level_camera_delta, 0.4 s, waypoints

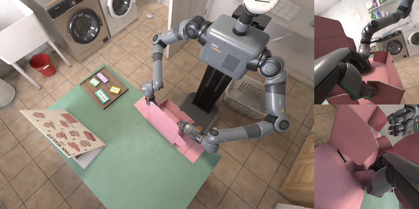R -41 1099 426, -32 89 -34, 72 -1 -69, 0, tips 16 39 122, 24 52 125, 6 52 124, -13 52 120. L 165 1032 337, -27 84 48, 79 47 -38, 47, tips 16 -15 123, 26 -78 124, 6 -78 124, -15 -79 121. Base. Camera 1124, -1 91 42, 100 1 0

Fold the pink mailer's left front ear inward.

R498513501502500499500t505523490i499484493m500495498r500499500 L496520549504505488497t501497500i500500500m500500500r500499500 B500500500
